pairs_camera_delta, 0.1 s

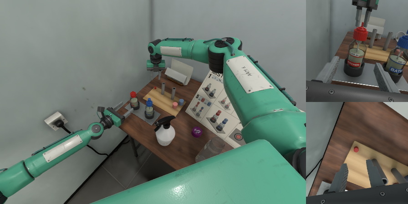R 18 -165 864, 0 66 76, 100 -1 0, 38. L -156 29 745, 58 -53 62, 81 45 -38, 73. Base. Head -18 49. Camera 668, 0 -65 -76

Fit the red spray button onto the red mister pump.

R: position x=+1 y=+32 z=+39 rotation rx=+0.4 ry=+0.0 rz=+0.1 | L: position x=+0 y=+0 z=+0 | base forward=+0 left=+0 turn_left=+0.0
